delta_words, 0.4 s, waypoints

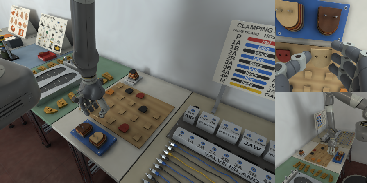R -191 556 578, 0 100 2, -83 -1 55, 43, tips 0 -34 176, 30 30 178, 0 32 178, -30 30 178. Base. Camera 1451, 0 60 80, 100 -1 0

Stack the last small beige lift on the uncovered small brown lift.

R left 54 near 56 cw 3 close 15t500503499i500500500m500497499r500500500
